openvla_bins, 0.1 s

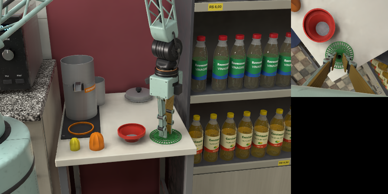R 80 132 1393, 1 92 40, 53 -34 77, 27. Camera 703, -1 -92 -40

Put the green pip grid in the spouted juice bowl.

127 118 124 128 128 128 0
